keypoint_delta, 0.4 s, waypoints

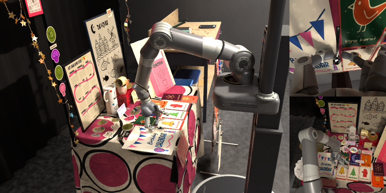R -4 902 1396, 25 97 -5, 48 -8 87, 20, tips 0 -23 158, 30 125 157, 0 20 160, -30 125 157. Camera 913, -3 44 90, 100 8 0

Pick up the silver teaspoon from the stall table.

R500500500506499511494501490t500507500i500500500m500495500r500500500
